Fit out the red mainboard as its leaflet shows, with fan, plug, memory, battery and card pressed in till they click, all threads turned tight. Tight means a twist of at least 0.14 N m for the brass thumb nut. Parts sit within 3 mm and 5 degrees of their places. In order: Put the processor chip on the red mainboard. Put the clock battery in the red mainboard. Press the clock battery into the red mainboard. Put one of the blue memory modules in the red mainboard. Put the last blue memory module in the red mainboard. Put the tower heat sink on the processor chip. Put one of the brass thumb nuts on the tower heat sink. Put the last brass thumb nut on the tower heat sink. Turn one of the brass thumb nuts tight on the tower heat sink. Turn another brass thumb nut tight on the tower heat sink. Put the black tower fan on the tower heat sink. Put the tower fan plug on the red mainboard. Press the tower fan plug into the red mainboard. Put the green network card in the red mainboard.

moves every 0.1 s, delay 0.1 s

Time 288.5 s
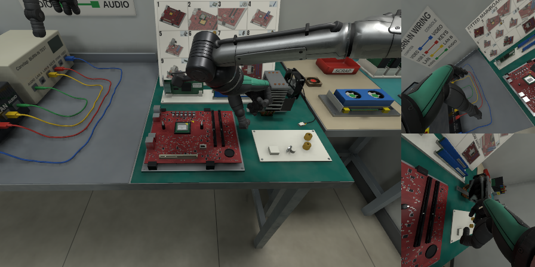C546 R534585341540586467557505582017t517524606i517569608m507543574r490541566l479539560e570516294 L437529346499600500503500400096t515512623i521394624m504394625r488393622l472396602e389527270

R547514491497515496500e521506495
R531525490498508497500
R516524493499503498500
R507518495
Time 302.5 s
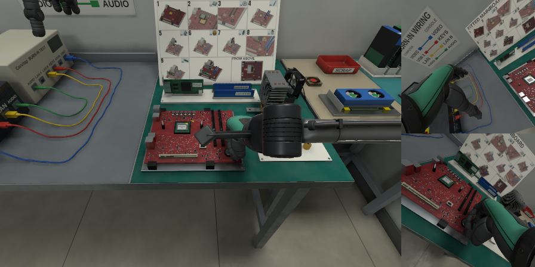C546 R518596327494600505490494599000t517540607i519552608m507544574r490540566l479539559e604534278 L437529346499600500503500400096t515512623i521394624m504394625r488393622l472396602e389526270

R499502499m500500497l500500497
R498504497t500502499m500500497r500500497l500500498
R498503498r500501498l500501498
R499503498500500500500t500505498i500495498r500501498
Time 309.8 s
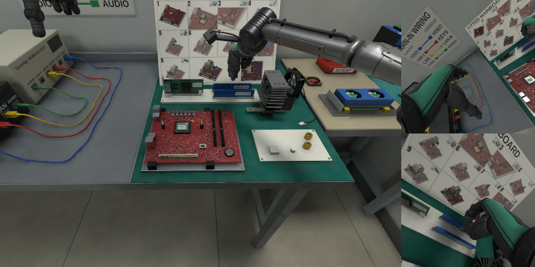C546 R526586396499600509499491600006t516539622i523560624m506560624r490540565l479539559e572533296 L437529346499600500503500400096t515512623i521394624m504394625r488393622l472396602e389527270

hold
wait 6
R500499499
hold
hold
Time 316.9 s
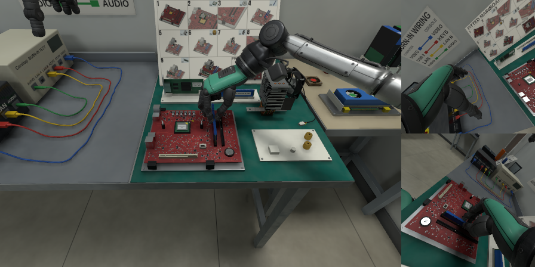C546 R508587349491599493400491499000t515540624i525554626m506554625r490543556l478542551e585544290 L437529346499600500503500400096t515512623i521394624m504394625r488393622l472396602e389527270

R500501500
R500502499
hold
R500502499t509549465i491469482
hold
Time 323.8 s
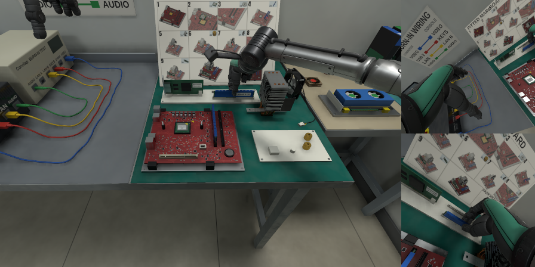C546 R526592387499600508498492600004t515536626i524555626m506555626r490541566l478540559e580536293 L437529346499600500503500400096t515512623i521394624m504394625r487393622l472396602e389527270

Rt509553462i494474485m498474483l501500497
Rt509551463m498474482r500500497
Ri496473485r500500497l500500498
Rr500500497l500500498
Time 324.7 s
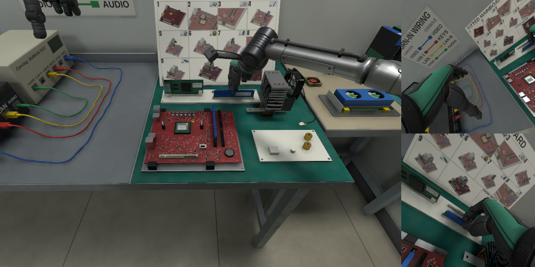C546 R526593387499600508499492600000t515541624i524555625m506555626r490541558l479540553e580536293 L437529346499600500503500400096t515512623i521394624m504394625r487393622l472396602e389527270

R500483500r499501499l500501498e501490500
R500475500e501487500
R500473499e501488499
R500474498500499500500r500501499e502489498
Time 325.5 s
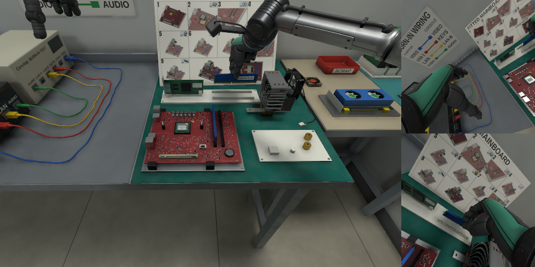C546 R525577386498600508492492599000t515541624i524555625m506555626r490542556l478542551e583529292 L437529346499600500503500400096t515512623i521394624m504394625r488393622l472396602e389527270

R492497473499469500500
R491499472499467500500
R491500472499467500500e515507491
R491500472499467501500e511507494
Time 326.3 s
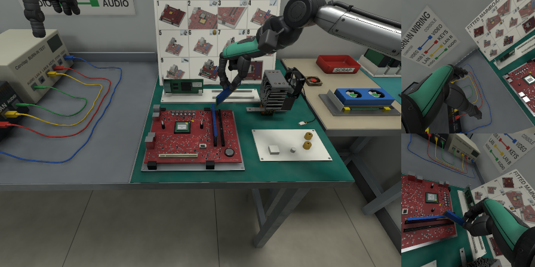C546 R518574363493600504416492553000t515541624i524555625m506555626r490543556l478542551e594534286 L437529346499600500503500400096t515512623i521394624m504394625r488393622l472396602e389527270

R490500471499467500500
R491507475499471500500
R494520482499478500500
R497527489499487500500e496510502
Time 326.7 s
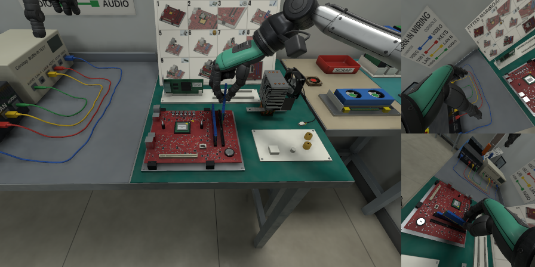C546 R514574351492600501401492510000t515541624i524555625m506555626r490543556l478542551e592539287 L437529346499600500503500400096t515512623i521394624m504394625r488393622l472396602e389527270

R498522495
R500513498
R500505499
hold
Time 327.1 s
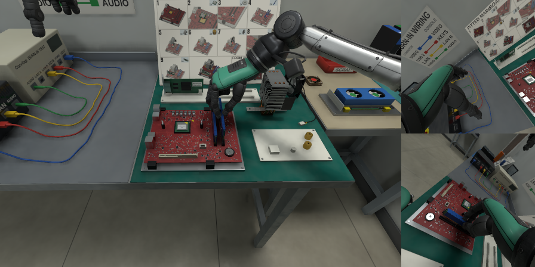C546 R513583348491600499400491498000t515541624i524555625m506555626r490543556l478542551e591542287 L437529346499600500503500400096t515512623i521394624m504394625r488393622l472396602e389527270

R500500500t509549464i494473484
hold
hold
R502502499499498505500
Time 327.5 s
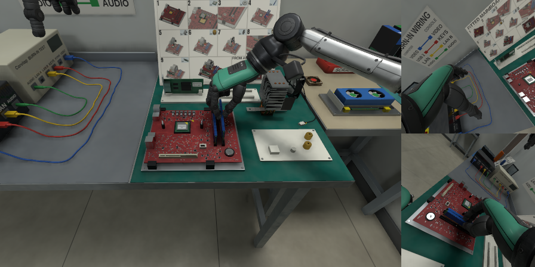C546 R513584348491600499400491499000t515541624i523555625m506555625r490543556l478542551e591542287 L437529346499600500503500400096t515512623i521394624m504394625r487393622l472396602e389527270

R504505499498497509500
R504506499498498507500
R502505499
R500504499
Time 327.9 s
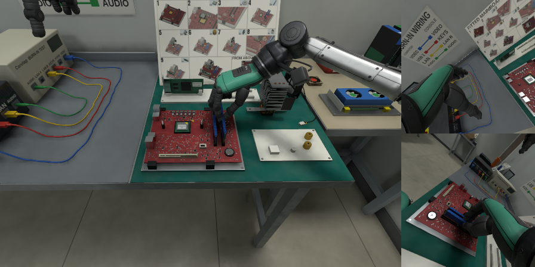C546 R514585348483598496402483496000t515541624i523555625m506555625r490543556l478542551e592546286 L437529346499600500503500400096t515512623i521394624m504394625r488393622l472396602e389527270

R500504500
R500503501t508549465
R500501502
R500501503
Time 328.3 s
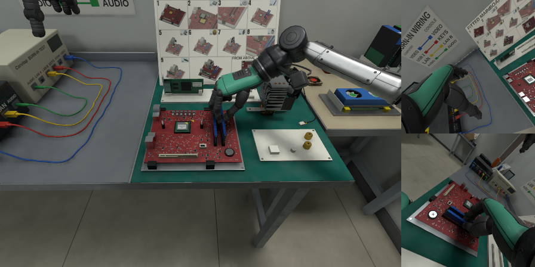C546 R514587348483598496402483496000t515541624i523555625m506555625r490543556l478542551e592547286 L437529346499600500503500400096t515512623i521394624m504394625r488393622l472396602e389527270

R500501503
R499501502
R500500502
R500501501
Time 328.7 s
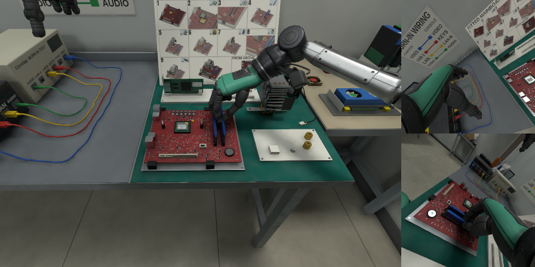C546 R514587349483598496402483496000t515541624i523555625m506555625r490543556l478542551e591547287 L437529346499600500503500400096t515512623i521394624m504394625r488393622l472396602e389527270

R500501500
R500502499
hold
R500502499
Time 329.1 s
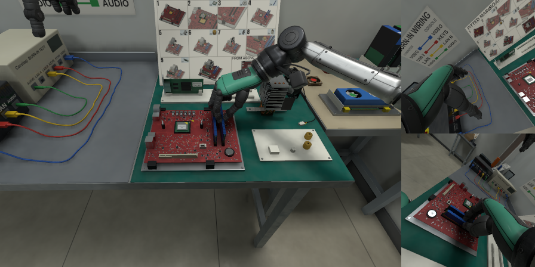C546 R514587349483598496402482496000t515541624i523555625m506555625r490543556l478542551e592547287 L437529346499600500503500400096t515512623i521394624m504394625r488393622l472396602e389527270

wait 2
R500501499t503528487i497485493m499486492
R500499499t501500500i500499500m500499500
Rt500499500i501501500m501501500
R500497500t501499500i501502500m501502500
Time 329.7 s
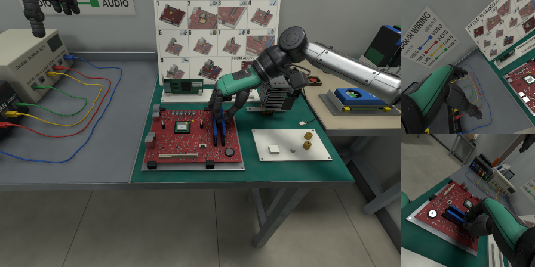C546 R514587349483598496402482496001t514539625i522555625m504555626r490543556l478542551e592547286 L437529346499600500503500400096t515512623i521394624m504394625r487393622l472396602e389527270

R501495500t500500499i500502500m501502500
R501492500500501499500t500499499i500503500m500503500
R503491500501502495500t500493499i500506500m501506500r500500503l500499503
R504492501502502492500t500494500i500504500m500504500r500499504
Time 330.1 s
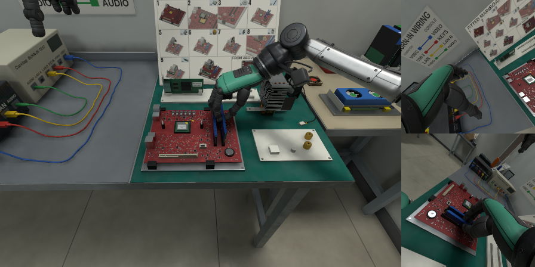C546 R515585349483599496401483497006t515537624i523558626m506558626r490543556l478542551e592546286 L437529346499600500503500400096t515512623i521394624m504394625r488393622l472396602e389527270

R504495501502501494500t500497501i501501500m500501500r500497504l501498506
R503499500r500498505l500499504
R503503500t500501500r500499505l500500503
R502505500r500501503l500500502
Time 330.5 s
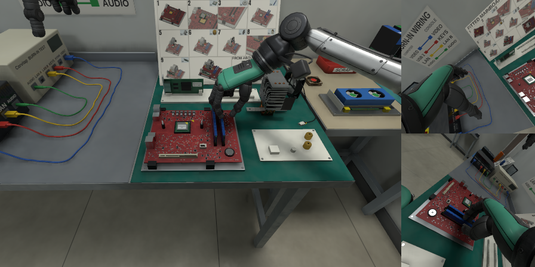C546 R516584349491600499400491498014t515532625i524561626m506561626r490540561l478539556e592543287 L437529346499600500503500400096t515512623i521394624m504394625r487393622l472396602e389527270

R501510499r500500502
R500514499r500500502l501500501e500502499
R502520499m501501500l501500501
R503525500
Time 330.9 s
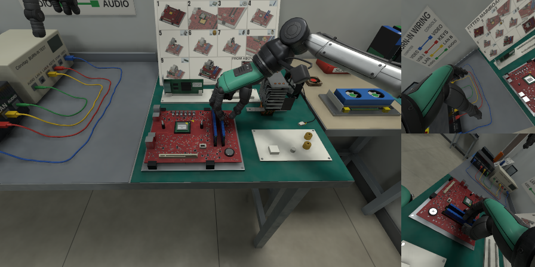C546 R516586349490599499401490498012t515533624i524560625m506559624r490540565l478540558e593544287 L437529346499600500503500400096t515512623i521394624m504394625r488393622l472396602e389527271

R504528501i500502501m501503501
R504529501
R504521500i500504502m500504502
R504513501m500505503
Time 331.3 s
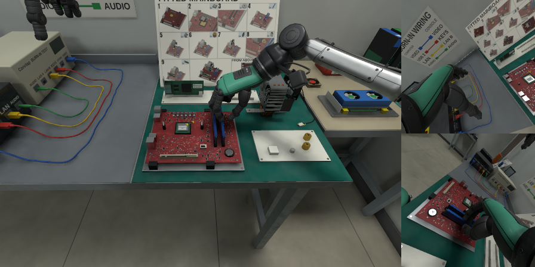C545 R516587350487599500401487498010t515533624i523558623m506558623r490540566l479540559e593545288 L437529346499600500503500400096t515512623i521394624m504394625r488393622l472396602e389527272

R504506501i501505503m500505503
R502501501i501505503m500505503
R501497500
R500495500
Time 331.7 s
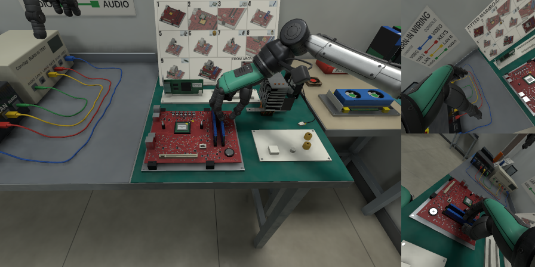C546 R517585349490599499401490498013t515533624i524561626m506562625r490540566l479540559e592544287 L437529346499600500503500400096t515512623i521394624m504394625r488393622l472396602e389527270

Ri500500499m500501501
Ri500498499m500498499
R500499499i500498499m500497498
hold
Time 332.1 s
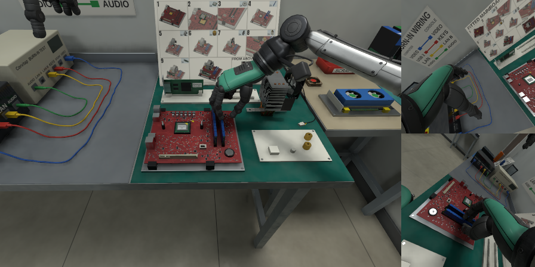C546 R517584349491600499400491498015t515533624i524562626m506563627r490540566l479540559e592544287 L437529346499600500503500400096t515512623i521394624m504394625r488393622l472396602e389527270

R500497500t500497500i500502499m500502499
R500484500500501500500t500491500i500508500m500508500
R501470501499504500500t500486500i500513500m500513500e502485501
R505471503498513501500t500484500i500516500m500516500
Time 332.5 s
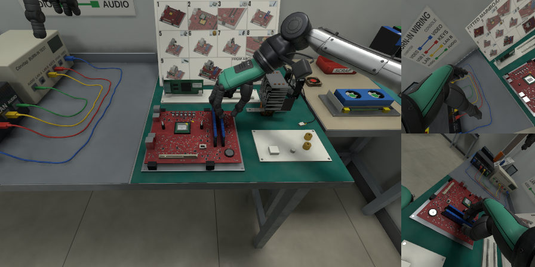C546 R517582349491600499400491499020t515529624i524564625m506565625r490540566l479540559e592543287 L437529346499600500503500400096t515512623i521394624m504394625r488393622l472396602e389527270

R510481505497523501500t500483500i500517500m500517500
R513489506497530502500t500486500i500514500m500514500
R513493506497532502500
R513494506497533502500e519489484
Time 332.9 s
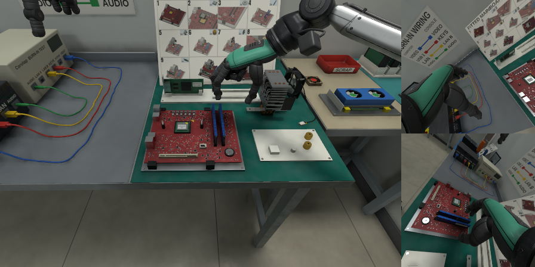C546 R520572351489599498405490528061t515509624i524585626m506585625r490540566l479540559e599537283 L437529346499600500503500400096t515512623i521394624m504394625r487393622l472396602e389527270

R513494507497533502500
R513495506497533502500
R513496506496533502500
R513494507496534502500
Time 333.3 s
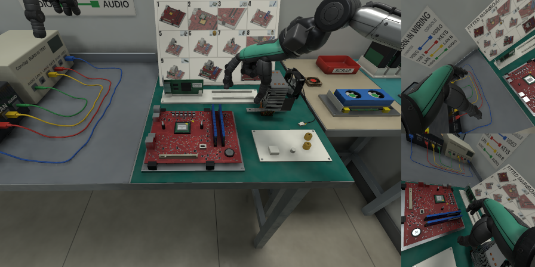C546 R526570354486599499429491570068t515506624i524588625m506588625r490540566l479540559e606534277 L437529346499600500503500400096t515512623i521394624m504394625r488393622l472396602e389527270

R513494506496534502500
R513494506497533502500e501490498
R513495506497533502500e498490501
R512494506498534502500e496491503
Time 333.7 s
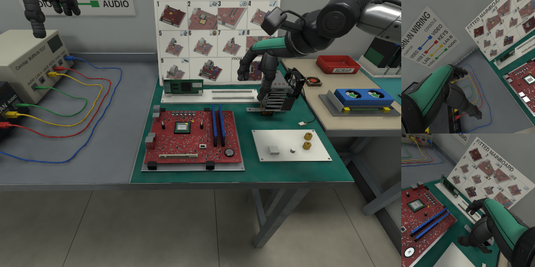C546 R531568357483599501471494596068t515505624i524588625m506588625r490540566l479540559e607530275 L437529346499600500503500400096t515512623i521394624m504394625r488393622l472396602e389527270

R512494506499534503500
R512494505501533503500
R512496505502533503500
R512495505502533503500
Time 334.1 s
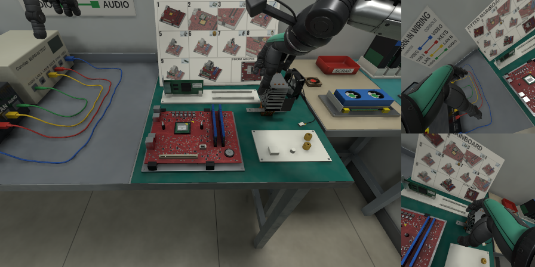C546 R537566360481598508521496598068t515505624i524588625m506588625r490540566l479540559e605527276 L437529346499600500503500400096t515512623i521394624m504394625r488393622l472396602e389527270

R512494505502533504500e487494511
R512494505502533504500e485493512
R511495505502534503500e481493514
R511495505502534503500
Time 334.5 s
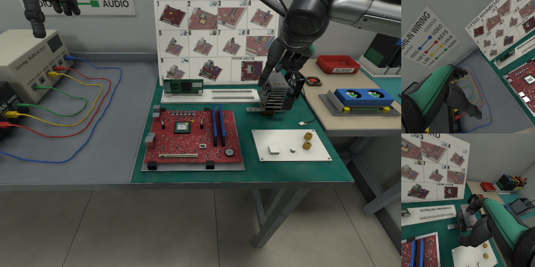C546 R542563362483596520565496576068t515505624i524588625m506588625r490540566l479540559e601525280 L437529346499600500503500400096t515512623i521394624m504394625r487393622l472396602e389527270

R511494505502533503500
R511495505502533503500
R511496506502532503500e476497514
R510502507502529503500
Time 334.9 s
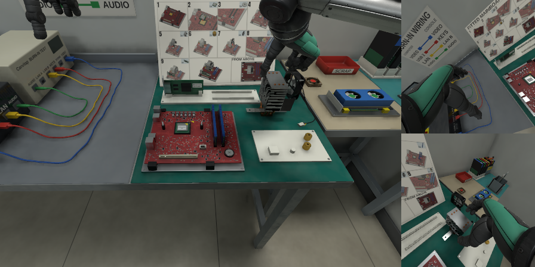C546 R548561366492595530595499530068t515505624i524588625m506588625r490540566l479540559e589524288 L437529346499600500503500400096t515512623i521394624m504394625r487393622l472396602e389527270

R508507508502523502500
R504511507501513501500
R501512505
R500507502
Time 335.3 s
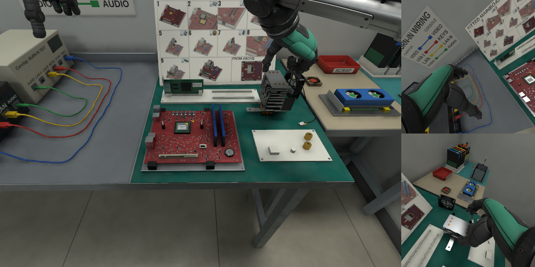C546 R551564368498595533600501503068t515505624i524588625m506588625r490540566l479540559e584525291 L437529346499600500503500400096t515512623i521394624m504394625r488393622l472396602e389527270

R500502500500500500500
hold
hold
R499508502
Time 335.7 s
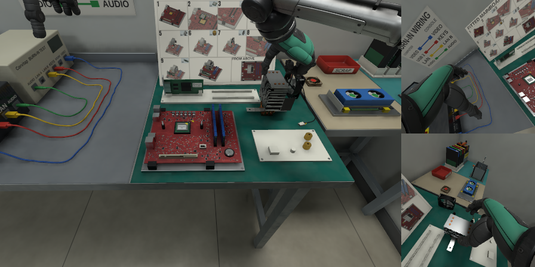C546 R551566369499595533600501502068t515505624i524588625m506588625r490540566l479540559e583526291 L437529346499600500503500400096t515512623i521394624m504394625r488393622l472396602e389527270

R499516505
R499519507
R499518506
R499516505
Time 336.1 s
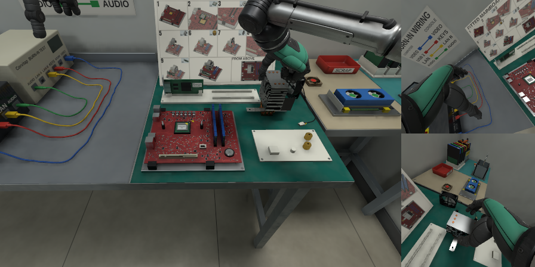C546 R550572371499595532600501502068t515505624i524588625m506588625r490540566l479540559e582528292 L437529346499600500503500400096t515512623i521394624m504394625r488393622l472396602e389527270

R499512504e496502502
hold
R500501500
hold
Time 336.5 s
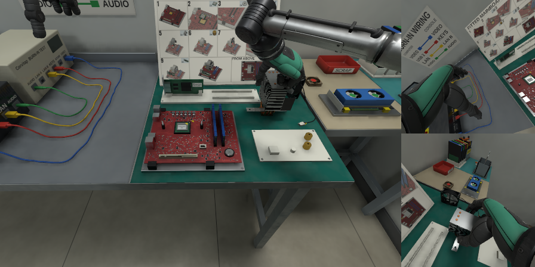C546 R550577373499595533600501502068t515505624i524588625m506588625r490540566l479540559e580530293 L437529346499600500503500400096t515512623i521394624m504394625r487393622l472396602e389527270

hold
Rt500504500i500498500m500497500
Rt500506500i500495500m500495500
Rm500495500
Rt500505500i500495500m500495500
Rt500504500i500495500m500495500
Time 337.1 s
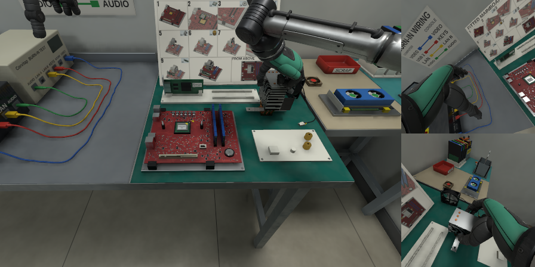C546 R550577372498595532600501502058t515511624i524584625m506583625r490540566l479540559e581530293 L437529346499600500503500400096t515512623i521394624m504394625r488393622l472396602e389527270

Rt500504500i500495500m500495500
Rt500504500i500495500m500495500
Rt500504500i500495500m500495500
Rt500504500i500495500m500495500
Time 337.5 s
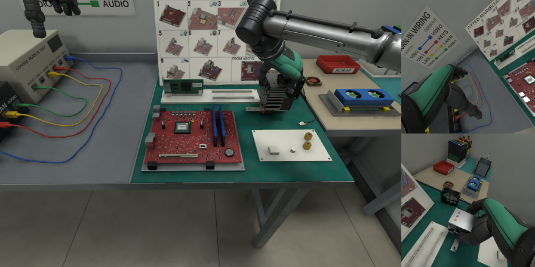C546 R550577372498595532600501502048t515515624i524578626m506578625r490540566l479540559e581530293 L437529346499600500503500400096t515512623i521394624m504394625r488393622l472396602e389527270

Rt500504500i500494500m500495500
Rt500504500i500499500m500501500
Rt501510499i499495499m500496499r500500499
Rt502522495i498490498m500490497r500500497l500500498
Rt503531491i498484496m499485495
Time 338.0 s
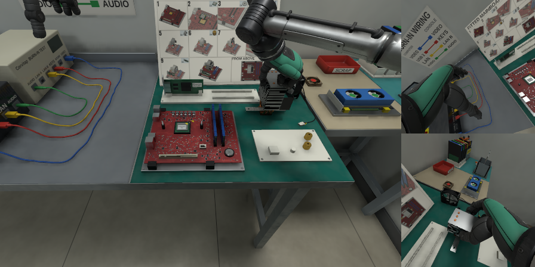C546 R550577372498595533600501502041t515518625i524574626m506575625r490540566l479540559e581530293 L437529346499600500503500400096t515512623i521394624m504394625r488393622l472396602e389527270

Rr500500497l501500497
Rt502531491i499482496m499484495r500500497
Rm500484495r500500497l501500498
Rr500500497l500500498
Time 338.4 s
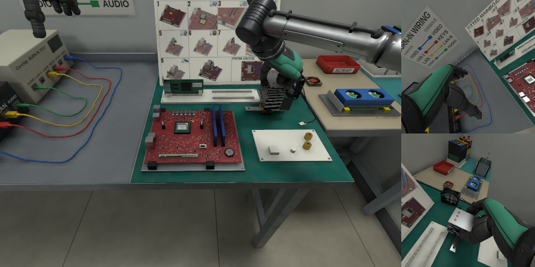C546 R550577373498595532600501502038t515520624i524573625m506573625r490540562l479540556e581530293 L437529346499600500503500400096t515512623i521394624m504394625r488393622l472396602e389527270

hold
Rr500501497l500500498
R499498500
R499489500
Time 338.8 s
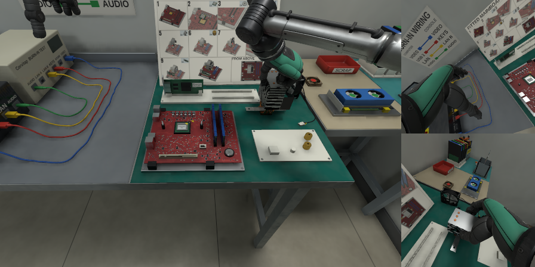C546 R550577373498595533600501502038t515520625i524573625m506573625r490540559l479540554e581530293 L437529346499600500503500400096t515512623i521394624m504394625r488393622l472396602e389527270

R500479500t503532490r500501498l500501499
R500472499
R499471498 L500499499
R496473498r499501499l500501499
